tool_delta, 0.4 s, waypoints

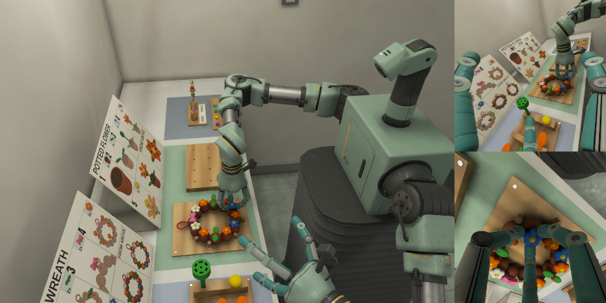R 3 814 733, 0 100 0, 20 0 -98, 23, tips 0 -18 146, 17 10 147, -17 9 147. L 72 578 401, -59 7 80, 77 -23 59, 142, tips 0 82 147, 71 -41 147, -71 -41 147. Base. Camera 871, -1 63 77, 100 1 0

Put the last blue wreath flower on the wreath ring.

R501500489500500500507t500496500i504502500m496502500 L500500500500500500500 B500500500
